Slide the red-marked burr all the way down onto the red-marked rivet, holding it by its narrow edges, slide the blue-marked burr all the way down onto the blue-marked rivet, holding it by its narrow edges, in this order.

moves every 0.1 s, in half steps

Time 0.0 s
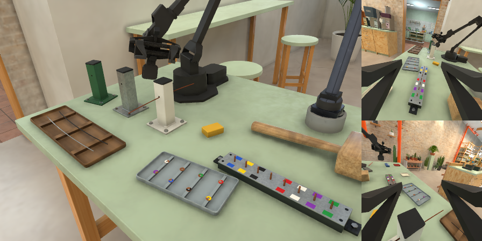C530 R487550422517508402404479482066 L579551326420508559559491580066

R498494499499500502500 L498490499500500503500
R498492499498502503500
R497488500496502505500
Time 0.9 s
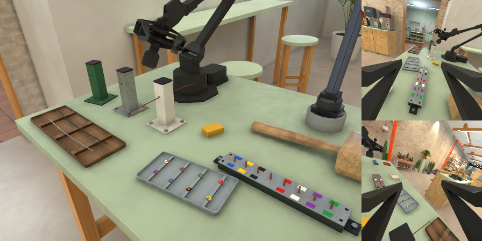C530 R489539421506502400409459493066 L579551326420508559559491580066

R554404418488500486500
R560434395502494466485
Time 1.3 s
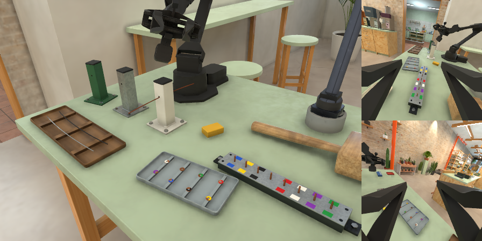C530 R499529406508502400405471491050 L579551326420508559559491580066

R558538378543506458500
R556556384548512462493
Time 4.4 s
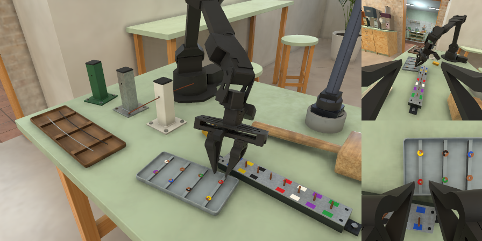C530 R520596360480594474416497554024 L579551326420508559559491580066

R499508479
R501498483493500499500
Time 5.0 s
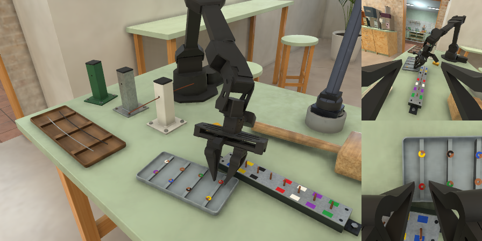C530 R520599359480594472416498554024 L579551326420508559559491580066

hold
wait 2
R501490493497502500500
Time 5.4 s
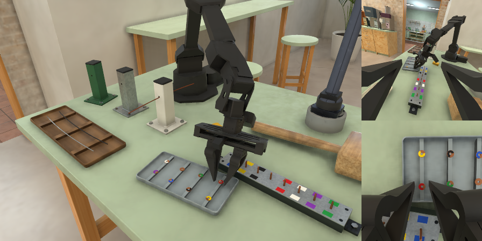C530 R520599359480594472416498554024 L579551326420508559559491580066

R500494497498502499500
R500496497
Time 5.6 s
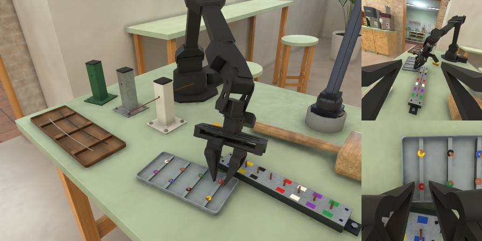C530 R520600359480594473416498555024 L579551326420508559559491580066

hold
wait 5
R500494497500502500500
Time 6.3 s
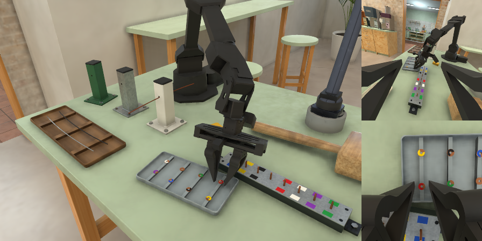C530 R520600359480594473416498555024 L579551326420508559559491580066

R501496498
hold
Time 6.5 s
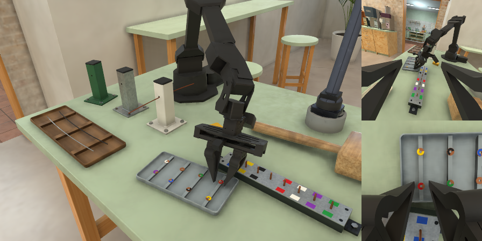C530 R520600359480594474416497555024 L579551326420508559559491580066

R504488495
R502488494497500498500
hold
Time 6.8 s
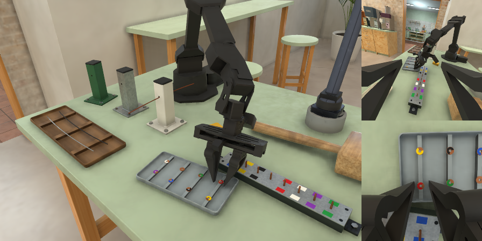C530 R520601359480594474417497555024 L579551326420508559559491580066

hold
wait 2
R502488494498500499476
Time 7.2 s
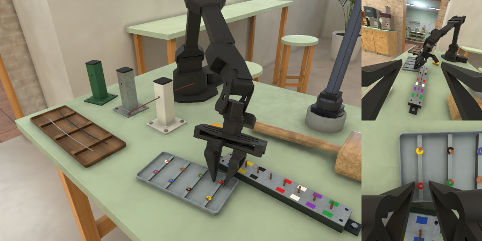C530 R520601359480595474417497555023 L579551326420508559559491580066

hold
R502488494
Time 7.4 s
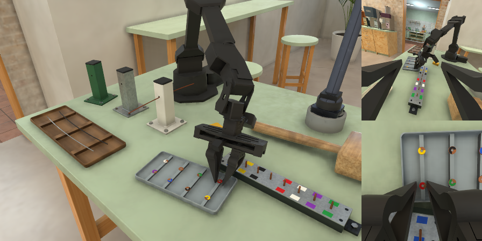C530 R520601360480595475417497555013 L579551326420508559559491580066

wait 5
R501468488493500499500
R503446487490500500500
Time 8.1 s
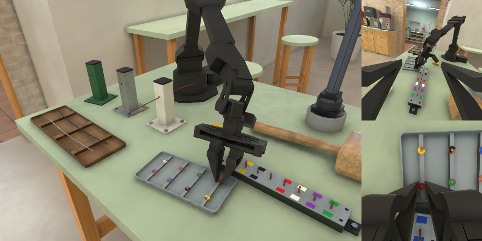C530 R520601360480595475417497556011 L579551326420508559559491580066

R508430486
R518412484487500497500
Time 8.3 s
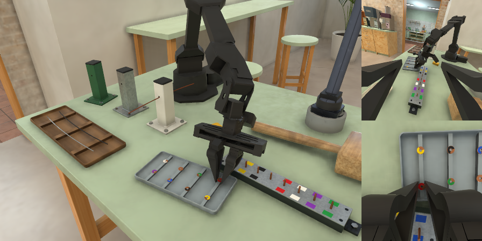C530 R520600360480595475417497556011 L579551326420508559559491580066

R547400476481504495500
R575402473478508493500
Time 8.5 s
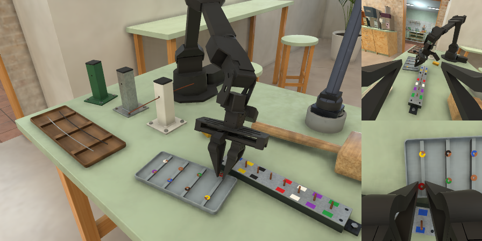C530 R520596360480594475417497556011 L579551326420508559559491580066

R600422470478510493500
R612444468478508493500
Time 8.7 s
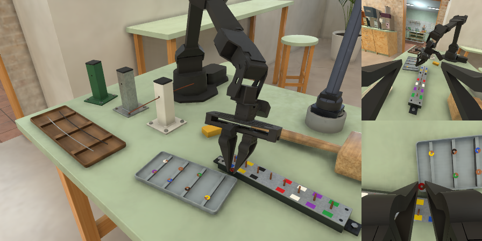C530 R528591358480594471420502560011 L579551326420508559559491580066

R616462467477508494500
R610480467479510494500
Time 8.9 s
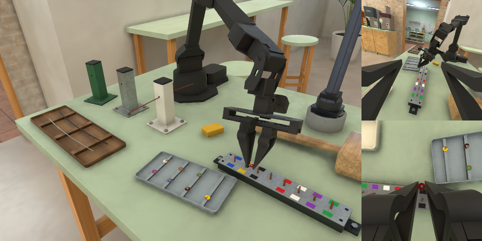C530 R535588356481592467421506561011 L579551326420508559559491580066

R595490470481508495500
R574496474485504496500
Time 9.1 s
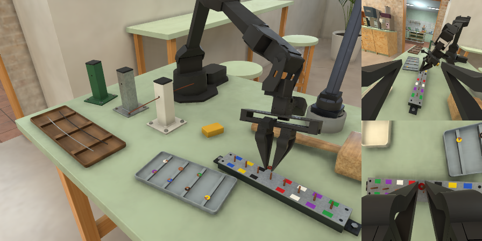C530 R546588354481591462424511564011 L579551326420508559559491580066

R549498477
R527498478491500498500
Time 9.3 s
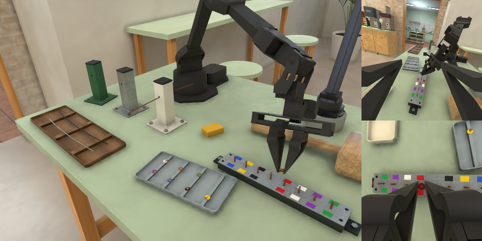C530 R550590353482590461424512564011 L579551326420508559559491580066

R514494483
R507488485492500497500
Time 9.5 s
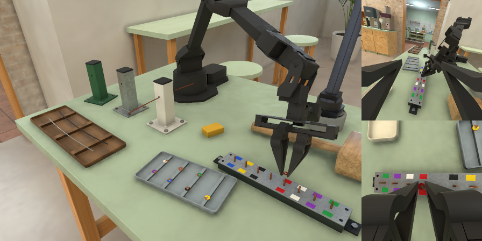C530 R551591352481590460424513564011 L579551326420508559559491580066

hold
hold
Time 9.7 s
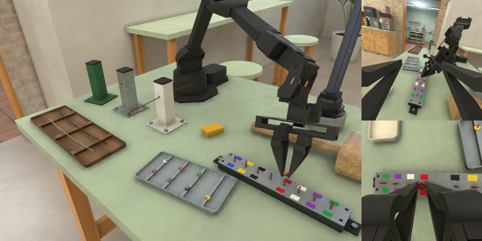C530 R551591352482590460424513564011 L579551326420508559559491580066

hold
R503484492
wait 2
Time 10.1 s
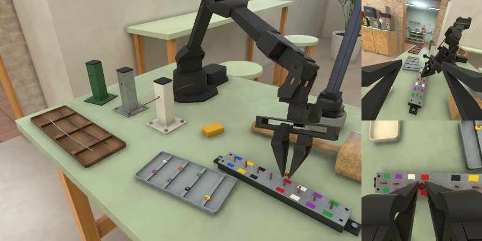C530 R552591351482590459424514564011 L579551326420508559559491580066

R499472494489500491500
R497462495484498485500
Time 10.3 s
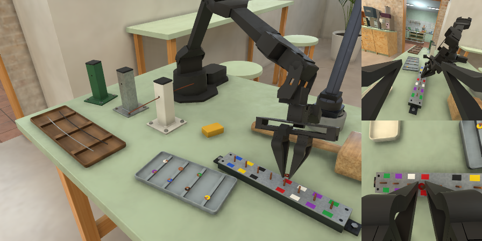C530 R552592352483590459424515563011 L579551326420508559559491580066

R494456495479498478500
R493448492477498477500
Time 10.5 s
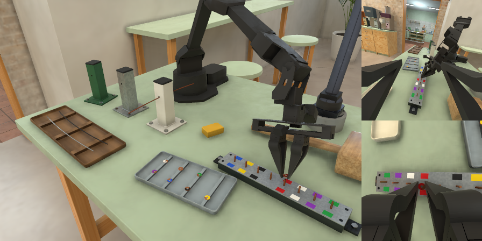C530 R551592352488589455424521562011 L579551326420508559559491580066

R493462492
R499478494489500489500
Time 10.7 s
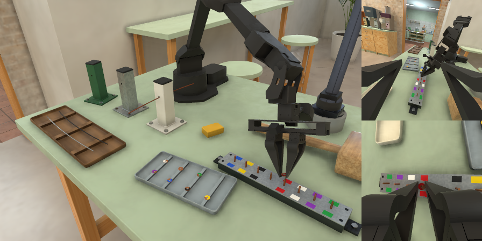C530 R550592352492588453425526561011 L579551326420508559559491580066

R501490496
R501494496495500496500
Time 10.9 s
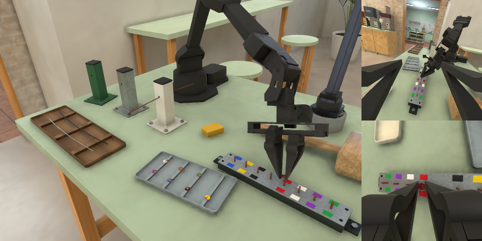C530 R551593352493588452425527561011 L579551326420508559559491580066

R498492496
hold
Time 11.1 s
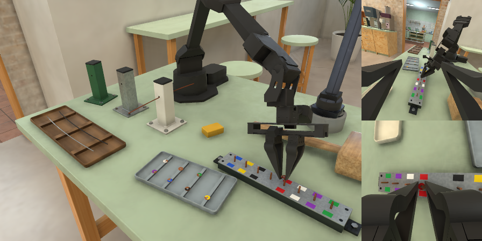C530 R551593352493588452425527561011 L579551326420508559559491580066

R497490495
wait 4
R499490494498502499500
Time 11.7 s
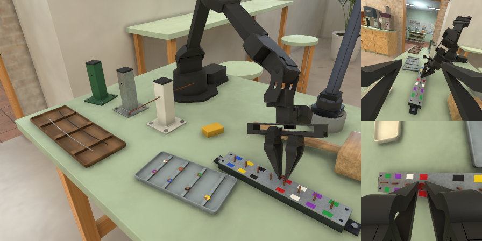C530 R551593352493588452425527561011 L579551326420508559559491580066

R499492494
R501494493
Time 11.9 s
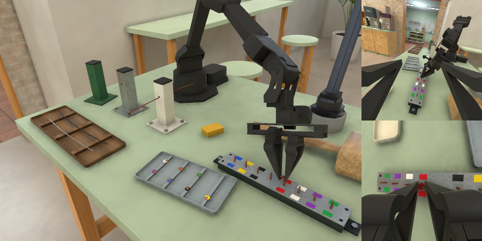C530 R551594352493588453425527561011 L579551326420508559559491580066

R502492491497500498500
R502492491
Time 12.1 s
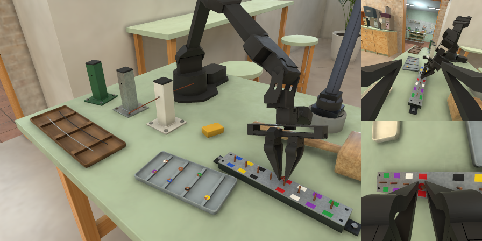C530 R551594352493588453425527561011 L579551326420508559559491580066

R501490488494498498500
R503490487
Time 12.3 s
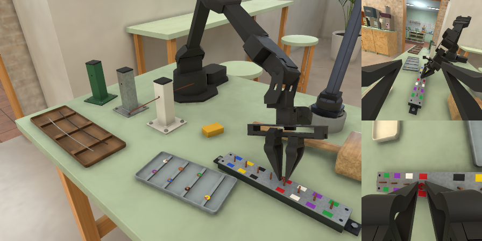C530 R551594352493588452425527561011 L579551326420508559559491580066

R501492488
R500492490494498501500
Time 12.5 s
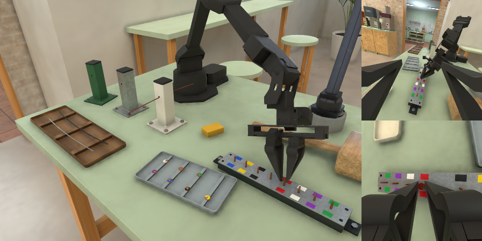C530 R551594352494587452425528560011 L579551326420508559559491580066

hold
hold
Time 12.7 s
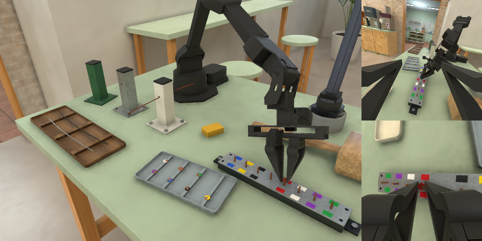C530 R551594351494587451425528560011 L579551326420508559559491580066

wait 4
R499492492
hold
hold
R500492490
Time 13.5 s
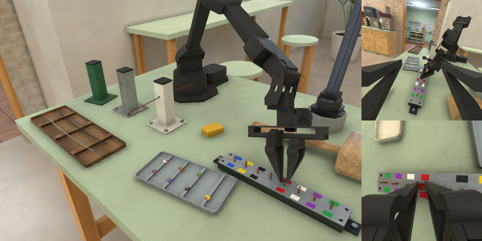C530 R551594351493587451425528559011 L579551326420508559559491580066

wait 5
R499486492502500501500
R499484492506502502500
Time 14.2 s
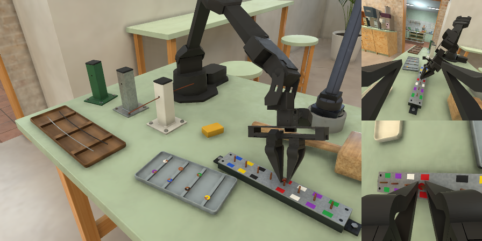C530 R551595351493587451424527559011 L579551326420508559559491580066

R499484492512502504500
R501484493518502504500
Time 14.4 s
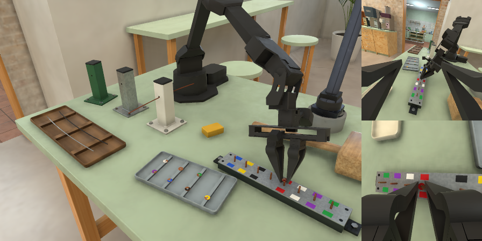C530 R551595351492589455424524561011 L579551326420508559559491580066

R499486494518502504500
R499488494518502504500
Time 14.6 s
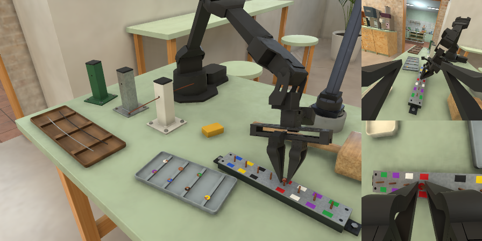C530 R551595351490591460424519562011 L579551326420508559559491580066

R499490494513502503500
R499494494510502503500
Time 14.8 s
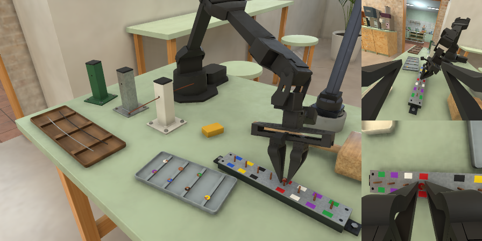C530 R551595351489593465423514563011 L579551326420508559559491580066

R499500494
R500504497503502500500
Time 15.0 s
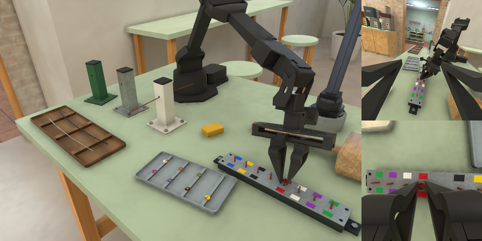C530 R551596352488594468424512563011 L579551326420508559559491580066

R500504497
R498502496
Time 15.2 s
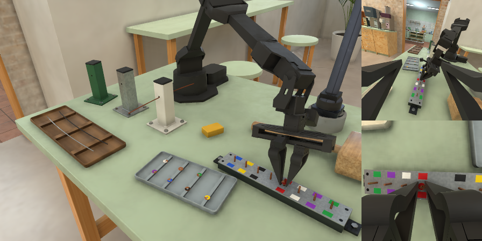C530 R551596352488594468424512564011 L579551326420508559559491580066

hold
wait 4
R502482494497500498500
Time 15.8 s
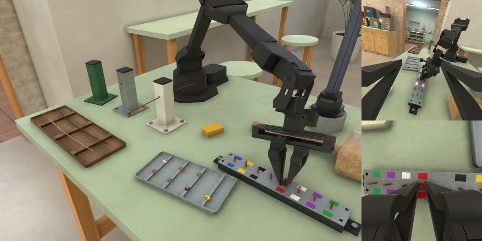C530 R551597352488594468424512564011 L579551326420508559559491580066

R503470492494500498512
R503466492
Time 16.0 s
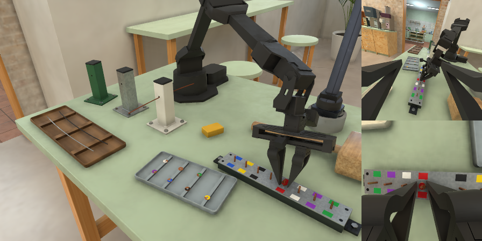C530 R552596351488594468424512563020 L579551326420508559559491580066

R503466492
hold
